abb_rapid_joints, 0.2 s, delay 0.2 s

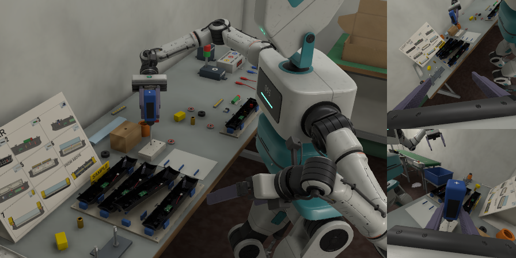R joints 98 73 -116 83 -17 69 -99, 471 -278 157, 10 89 -44, 99 -11 0, 42. L joints -21 68 62 112 119 -97 117, 350 381 287, 41 -62 -67, -91 -24 -34, 128. Torso joints 326. Base. Camera 641 1219 1009, -18 -84 -52, -98 20 3
T_ROB_R: MoveAbsJ [98.4,73.0,-115.6,83.0,-17.5,69.3,-99.4], vmax, fine, tool0;
T_ROB_R: g_MoveTo 41.8;
T_ROB_L: MoveAbsJ [-21.1,68.3,62.4,112.3,119.4,-97.5,117.1], vmax, fine, tool0;
T_ROB_L: g_MoveTo 128.0;
Set_torso [326.3];
Set_base [0.0,0.0,0.0];

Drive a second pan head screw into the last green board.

T_ROB_R: MoveAbsJ [99.1,73.3,-115.3,83.6,-18.0,69.4,-98.2], vmax, fine, tool0;
T_ROB_R: g_MoveTo 31.7;
Set_base [-0.1,0.0,0.0];
